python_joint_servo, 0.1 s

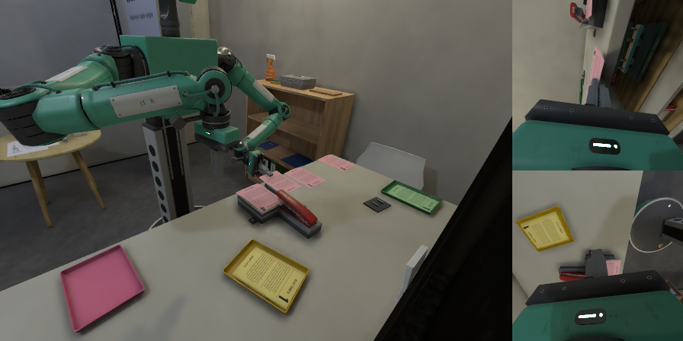R joints 78 46 -71 100 83 -101 141, 601 -254 1071, -1 0 -100, -100 -1 1, 0. L joints 39 40 -98 115 -49 -74 14, 510 105 868, 97 -17 -17, -17 3 -99, 2. Torso joints 709. Base. Camera 1003 -591 1361, -55 68 -49, 76 65 4
right.servo_j([1.354, 0.804, -1.241, 1.737, 1.451, -1.767, 2.461])
right.gripper.move(0.000)
left.servo_j([0.685, 0.696, -1.704, 2.012, -0.847, -1.294, 0.238])
left.gripper.move(0.002)
torso.move(0.709)
base.move(0.000, 0.000, 0.000)

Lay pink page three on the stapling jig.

left.servo_j([0.690, 0.703, -1.698, 2.031, -0.837, -1.297, 0.224])
left.gripper.move(0.000)
